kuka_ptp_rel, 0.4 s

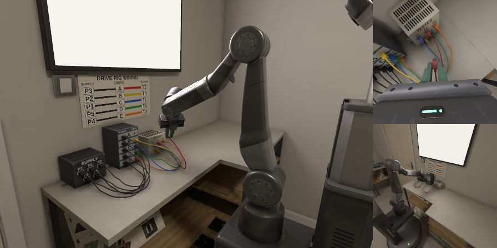R joints -5 18 100 -29 42 58, 549 -91 153, 41 -29 -87, -58 -82 1, 13. Torso joints 330. Base. Camera -85 652 459, 56 -79 -25, -81 -59 2

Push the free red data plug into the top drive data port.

PTP_REL {A1 -4.80, A2 3.48, A3 -10.66, A4 12.52, A5 0.98, A6 -26.30}
GRIP(0.0)
